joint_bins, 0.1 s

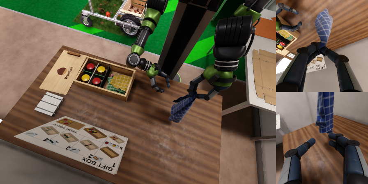R joints 4 0 70 72 -98 -11, 478 -29 185, 50 81 -31, 85 -53 0, 34, tips 0 -26 146, 12 25 147, -12 25 147. L joints -23 14 110 -34 -95 -112, 574 68 374, 22 -18 -96, 62 78 0, 0, tips 0 3 145, 12 -2 147, -12 -6 147. Torso joints 842. Base. Camera 845 -106 813, -41 -8 -91, -34 94 7

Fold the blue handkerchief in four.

128 128 128 128 128 128 69 128 128 128 128 128 128 128 128 128 127 124 131 125 130 141 0 128 128 128 128 128 128 128 128 128 128 128 128 128
